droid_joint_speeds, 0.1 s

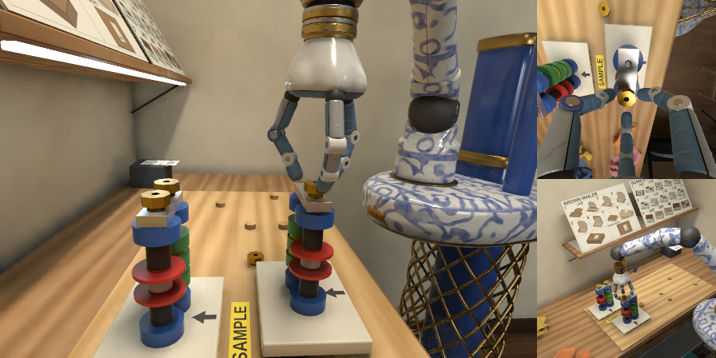R joints -33 34 -4 76 2 70 -108, 523 270 215, 0 0 -100, -73 69 0, 37, tips 0 -26 146, 23 13 146, -24 14 147. Torso joints 524. Base. Camera 713 600 300, -35 -91 -25, -94 35 4

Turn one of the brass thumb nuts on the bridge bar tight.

[0.13, 0.01, 0.19, 0.00, -0.11, -0.01, -1.99, 0.74, 0.000, 0.000, 0.000, 0.000, 0.000, 0.000, 0.000, 0.000, 0.000, 0.003, 0.000, 0.000, 0.00]
